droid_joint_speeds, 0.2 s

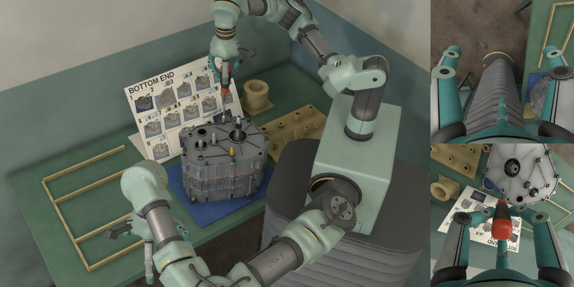R joints 110 45 -80 103 -125 142 137, 449 -236 376, 0 0 -100, 64 77 0, 26, tips 0 -22 147, 20 10 147, -17 10 146. L joints 117 67 -97 111 -120 128 -11, 409 369 312, 0 0 -100, 98 -19 0, 142, tips 0 82 146, 71 -41 147, -71 -41 147. Torso joints 352. Base. Camera 53 927 1295, 24 -67 -70, -94 -35 0

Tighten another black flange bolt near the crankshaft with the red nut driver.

[-0.07, 0.01, 0.10, 0.02, -0.10, 0.09, 0.61, 0.91, -0.005, -0.052, 0.022, 0.055, 0.048, 0.033, -0.024, 0.021, 0.010, 0.00, 0.00, 0.00, 0.00, 0.00, 0.00, 0.00, 0.00, 0.000, 0.000, 0.000, 0.000, 0.000, 0.000, 0.000, 0.000, 0.000, 0.000, 0.000, 0.000, 0.00]
